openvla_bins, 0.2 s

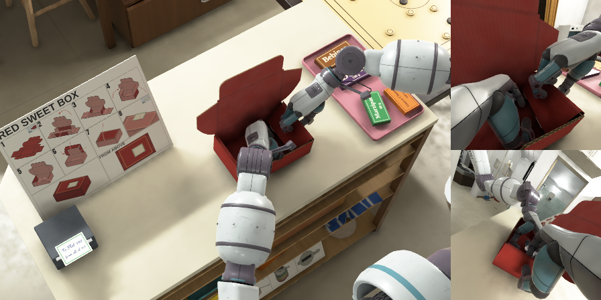R 196 -64 1876, -28 60 75, -81 26 -52, 11, tips 25 37 132, 26 82 135, 9 55 84. L 144 -15 1890, 46 24 86, 43 79 -45, 17, tips 24 -31 133, 26 -84 135, 9 -54 93. Base. Camera 1627, 1 -51 -86

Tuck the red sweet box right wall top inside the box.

128 128 128 128 128 128 17 128 128 128 128 128 128 128 128 128 139 122 131 131 133 114 35 128 128 128 128 128 128 128 128 128 128 128 128
